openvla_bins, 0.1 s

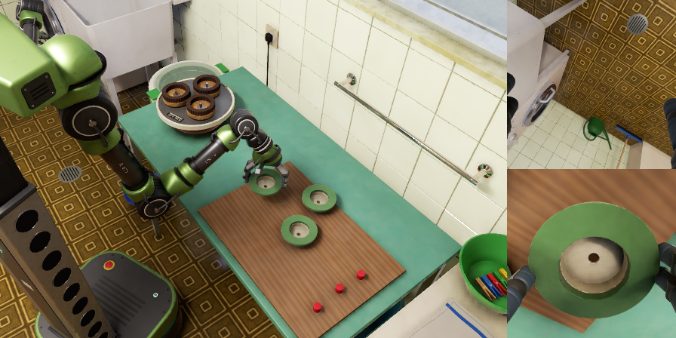R 42 37 1418, 0 68 73, -96 -20 19, 103, tips 0 -58 146, 12 63 147, -12 61 147. L -904 -497 1866, -11 26 96, -55 79 -28, 126, tips 0 75 145, 12 -74 147, -12 -74 147. Base. Camera 1981, 0 -68 -73

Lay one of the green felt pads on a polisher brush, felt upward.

117 114 134 128 122 121 178 128 128 128 128 128 128 128 128 128 128 128 128 128 128 128 255 128 128 128 128 128 128 128 128 128 128 128 128
